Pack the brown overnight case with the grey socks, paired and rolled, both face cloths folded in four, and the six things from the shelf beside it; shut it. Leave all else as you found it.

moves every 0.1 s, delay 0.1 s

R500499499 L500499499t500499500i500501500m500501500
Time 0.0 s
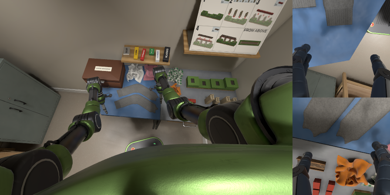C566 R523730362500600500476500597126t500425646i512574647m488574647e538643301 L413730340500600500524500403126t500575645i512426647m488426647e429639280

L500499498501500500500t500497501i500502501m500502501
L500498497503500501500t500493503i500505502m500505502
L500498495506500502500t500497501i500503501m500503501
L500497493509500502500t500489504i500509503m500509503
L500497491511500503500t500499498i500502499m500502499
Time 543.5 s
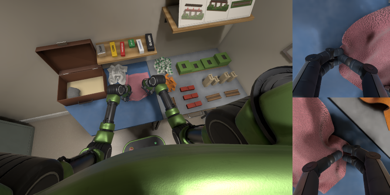C566 R501712360500600501585500448000t500493641i512511644m488509644e546653270 L462713347498600497559503580000t500500639i512497642m488497642e443652249

L500503499
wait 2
R500498499 L500499499
R500494499 L500496499
R500491499 L500492499i500512495
R500488499 L500489499
R500487499 L500487498i500513494
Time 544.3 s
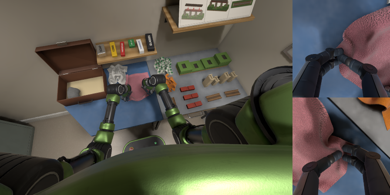C566 R501710360500600500585500448000t500493641i512511645m488509644e546653269 L462711347498600497559503580000t500500639i512497643m488498643e443652248

R500488499 L500488498t500486492m500513494
R500492499 L500492499t500506506i500498504m500498504
hold
Lt500504505i500499503m500500503
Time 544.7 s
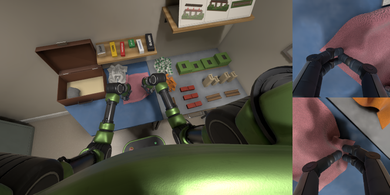C566 R501707360500600501585500448000t500493641i512511645m488509644e546653269 L462708347498600497559503580000t500503643i512496645m488496645e443653248

Lt500499500i500502499m500502499
Li500503499
Lt500499499m500501499
Lt500498499i500503499m500502499
hold
L500500499500501500500
L500499499500503500500
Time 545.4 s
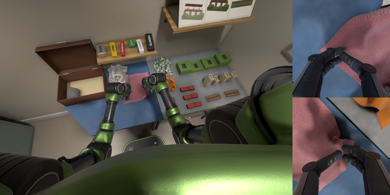C566 R501707360500600501585500448000t500493641i512511645m488509644e546653269 L462708347498600497559503580000t500505644i512496646m488496646e443653248

L500499498500506500500t500499500i500501500m500501500
L500499498501509500500t500501501i500499500m500499500
L500500497501511500500t500509501i500491500m500491500
L500500497500512500500t500505501i500496500m500496500
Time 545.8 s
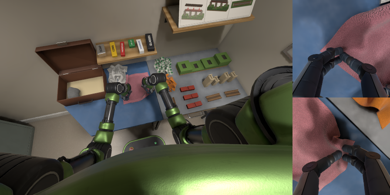C566 R501707360500600501585500448000t500493641i512511645m488509644e546653269 L462708346498600498564503577000t500505645i512496647m488496646e443652248

L500500497500512500500t500510500i500491500m500491500
L501500497500512500500t500503500i500498500m500498500
L501500497500513499500t500509500i500491500m500490500
L501500497500513499500t500501500i500498500m500497500
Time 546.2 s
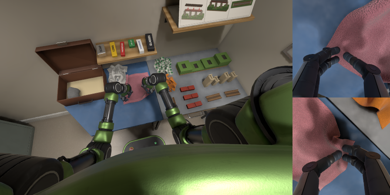C566 R501707360500600501585500448000t500493641i512511645m488509644e546653269 L462708346498600498574503567008t500514645i512488647m488489646e443652249

L501499497500513499500t500508500i500491500m500491500
L501500496500512500500t500501500i500498500m500498500
L500500496500512500500t500508500i500491500m500492500
L500501496500513500500t500502500i500498500m500498500
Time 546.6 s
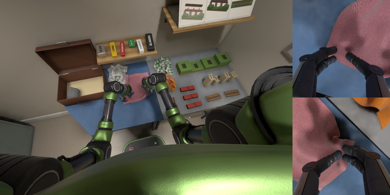C566 R501707360500600501585500448000t500493641i512511645m488509644e546653269 L463708345498600498584502555021t500519646i512482647m488482646e442652250

L500501496500513500500t500508500i500492500m500492500
L501501496501513500500t500502500i500498500m500498500
L501502496500512500500t500507500i500493500m500493500
L501503497500512499500t500501500i500498500m500498500
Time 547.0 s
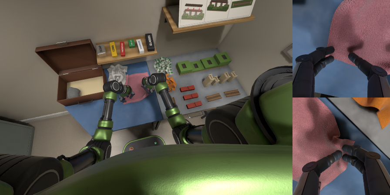C566 R501707360500600501585500448000t500493641i512511645m488509644e546653269 L463708344498600499591502542032t500525646i512476647m488476646e442652251

L501505497500511499500t500505500i500494500m500494500
L501508497500509500500
L501507498500506500500
Lt500502500
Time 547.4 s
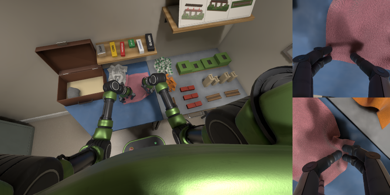C566 R501707360500600501585500448000t500493641i512511645m488509644e546653269 L463710343498600499596502529041t500529646i512471647m488471647e442652252

L500501499
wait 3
L500502499t500501500
hold
L500502499
L500503499t500502500
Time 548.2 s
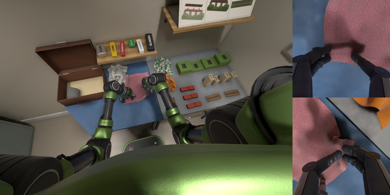C566 R501707360500600501585500448000t500493641i512511645m488509644e546653269 L463711343498600499596502527043t500530645i512470647m488470646e442652252

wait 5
Lt500500501i500501500m500501500
L500503499t500492499i500507499m500506499
L501503499t500483495i500513497m500513497
L501503499t500474490i500521494m500520494
Lt500475490i500521494m500521494
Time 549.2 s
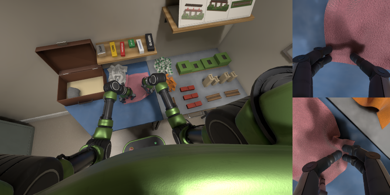C566 R501707360500600501585500448000t500493641i512511645m488509644e546653269 L463712343499600499596501527033t500525644i512475646m488475645e442652253

L502501500t500484494m500515496
L502501500t500495501i500507500m500507500
L502501500t500500503i500502501m500503501
L502502499t500502503i500501501m500502501
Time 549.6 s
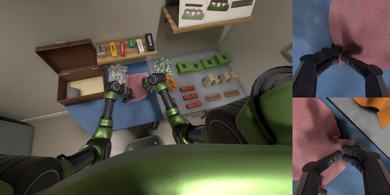C566 R501707360500600500585500448000t500493641i512511645m488509644e546653269 L464713343498600499596502527002t500507639i512489642m488488643e442652252

L502503499t500503503i500500501m500501501
L502504500i500500501
Lt500503502i500499501m500500501
L502503499t500500501i500502500m500502500
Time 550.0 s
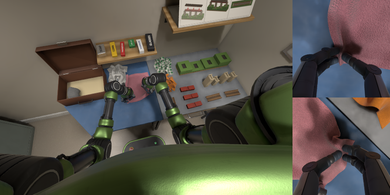C566 R501707360500600501585500448000t500493641i512511645m488509644e546653270 L464712344498600500596502527004t500509642i512489644m488488644e443652253

L502503499t500495498i500506499m500506499
L503503499t500490495i500510497m500511497
Lt500484491i500515494m500516494
L503503499t500483490i500516493m500517493
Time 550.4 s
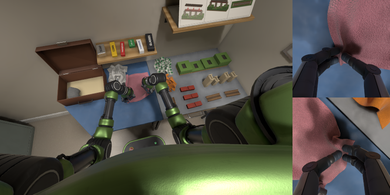C566 R501707360500600501585500448000t500493641i512511645m488509644e546653270 L464712344498600500596502527002t500508642i512490644m488489644e443652253

Lt500482490
hold
L501504498
hold
L501503498
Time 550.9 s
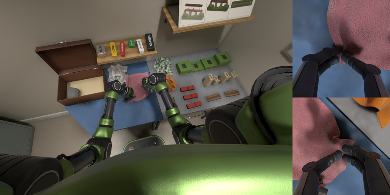C566 R501707360500600501585500448000t500493641i512511645m488509644e546653269 L465712344498600500596502527000t500508641i512491644m488490644e443652253

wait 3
L500504498
hold
hold
R501497497 L500500497
R502494495500499500500 L500496496500499500500
R504491491 L500489495500498499500
R505487489500498500500 L500483494500497499500
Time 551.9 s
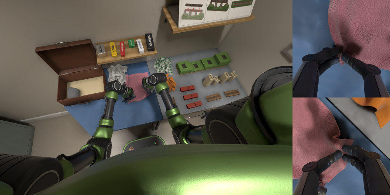C566 R501706359500600500586500448000t500493641i512511645m488509644e546653269 L465712343498600499596502527000t500508641i512491644m488490644e443652253

R506485485500498500500 L500478493501497498500
R505483484500497500500 L500476491501497499500
R504482484499497500500 L500476490500497499500
R504482484499497500500 L500476490500497500500
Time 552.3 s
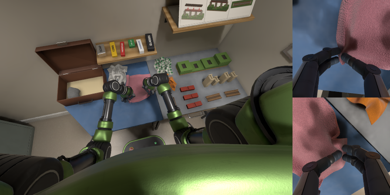C566 R503701354500600501587500451000t500493641i512511645m488509644e547653265 L465705341500600500595500531000t500508641i512491644m488490644e442652250

R504482484 L501477489500497500500
R503481484500498500500 L501477487500497500500
R503480483500497500500 L501477486500497500500
R502480483500497500500 L501477485500497500500
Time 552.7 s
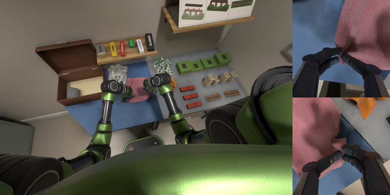C566 R504695349500600500588500453000t500493641i512511645m488509644e549653261 L465697337500600500594500534000t500508641i512491644m488490644e442653246

R502480484500497500500 L501478485500497500500
R502480484 L501479485499497500500
R502479485500498500500 L501478486500497500500
R501479485500497500500 L501478486500497500500
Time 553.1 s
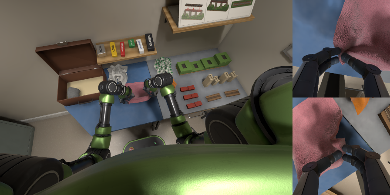C566 R505688344500600500590500456000t500493641i512511645m488509644e550653258 L466689333500600500593500537000t500508641i512491644m488490644e442653243

R501479486 L500478486500497500500
R500479486500497500500 L499477487500497500500
R499478486 L498477487
R499478485501497500500 L498477487501498500500
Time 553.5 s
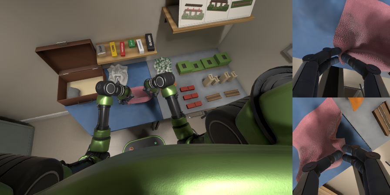C566 R505681339500600500591500459000t500493641i512511645m488509644e551653256 L465682328500600500591500541000t500508641i512491644m488490644e442653240

R498477485501497500500 L497478487501497500500
R497477485501497500500 L496477487501497500500
R495477486501497500500 L495477488501497501500
R495477487 L495477489501497501500
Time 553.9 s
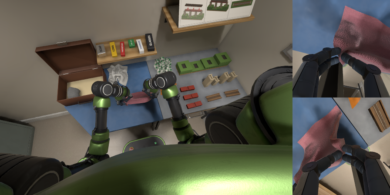C566 R504673335500600502592501462000t500493641i512511645m488509644e551653255 L464674324500600502590499543000t500508641i512491644m488490644e441653237

R495476489501498500500 L495477491
R496476492501498501500 L496476493501498500500
R496476495501497501500 L496476495501498500500
R497475497 L497475497501498500500
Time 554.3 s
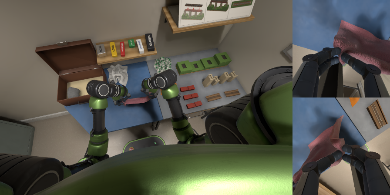C566 R502665332499600503593502464000t500493641i512510645m488509644e551653256 L463666321499600503589499546000t500508641i512491644m488490644e441653237

R497475498501498500500i500482492 L497475498
R498475498501498500500 L498475499501499500500
R498476498501498500500 L498476498
R498477498501498500500t500518490 L499477498501499501500
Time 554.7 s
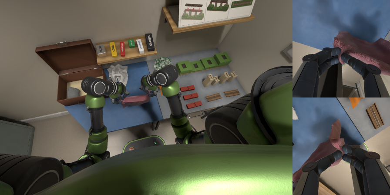C566 R501657331499600504594503467000t500493641i512510645m488509644e549653260 L462658321499600504588499547000t500508641i512491644m488490644e442653241

R499480498 L499480498
R499484499 L499485499
R500490499 L500490499
L500495499
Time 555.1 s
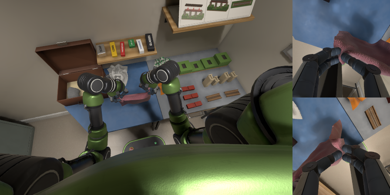C566 R501650331499600505595503468000t500493641i512510645m488508644e547653265 L461651321498600505588499548000t500508641i512491644m488490644e442653245

hold
hold
hold
hold
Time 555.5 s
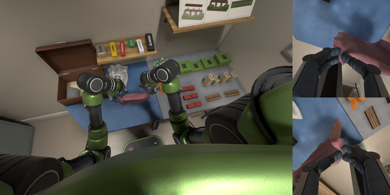C566 R501650331499600505595503468000t500493641i512510645m488508644e546653266 L461651321498600505588499548000t500508641i512491644m488490644e442653246

hold
hold
hold
hold
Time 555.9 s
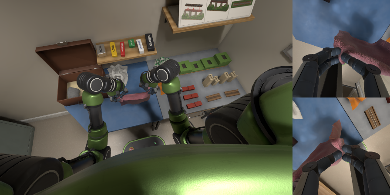C566 R501650331499600505595503468000t500493641i512510645m488508644e546653266 L461651321498600505588499548000t500508641i512491644m488490644e442653246

hold
hold
hold
hold
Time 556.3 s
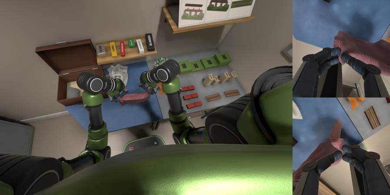C566 R501650331499600505595503468000t500493641i512510645m488508644e546653266 L461651321498600505588499548000t500508641i512491644m488490644e442653246

hold
hold
hold
hold
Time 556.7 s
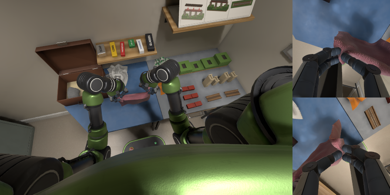C566 R501650331499600505595503468000t500493641i512510645m488508644e546653266 L461651321498600505588499548000t500508641i512491644m488490644e442653246

hold
hold
hold
hold
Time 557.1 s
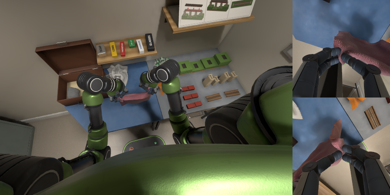C566 R501650331499600505595503468000t500493641i512510645m488508644e546653266 L461651321498600505588499548000t500508641i512491644m488490644e442653246

hold
hold
hold
hold
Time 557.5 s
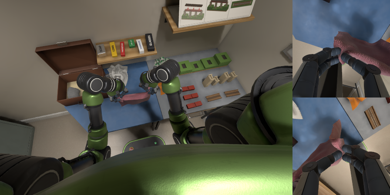C566 R501650331499600505595503468000t500493641i512510645m488508644e546653266 L461651321498600505588499548000t500508641i512491644m488490644e442653246

hold
hold
hold
hold
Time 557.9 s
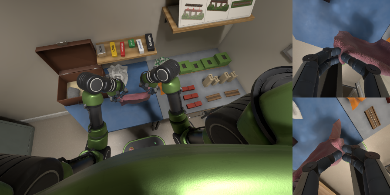C566 R501650331499600505595503468000t500493641i512510645m488508644e546653266 L461651321498600505588499548000t500508641i512491644m488490644e442653246

hold
hold
hold
hold
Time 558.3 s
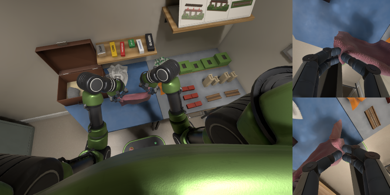C566 R501650331499600505595503468000t500493641i512510645m488508644e546653266 L461651321498600505588499548000t500508641i512491644m488490644e442653246

hold
hold
hold
hold
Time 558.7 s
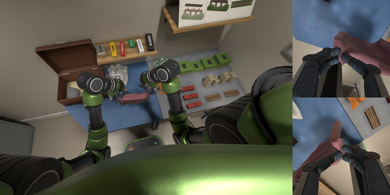C566 R501650331499600505595503468000t500493641i512510645m488508644e546653266 L461651321498600505588499548000t500508641i512491644m488490644e442653246

hold
hold
hold
hold
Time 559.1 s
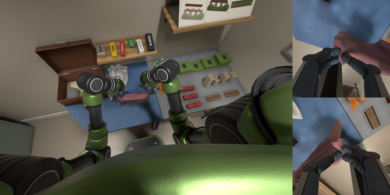C566 R501650331499600505595503468000t500493641i512510645m488508644e546653266 L461651321498600505588499548000t500508641i512491644m488490644e442653246

hold
hold
hold
hold
hold
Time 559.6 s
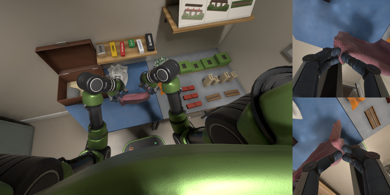C566 R501650331499600505595503468000t500493641i512510645m488508644e546653266 L461651321498600505588499548000t500508641i512491644m488490644e442653246

hold
hold
hold
hold
hold
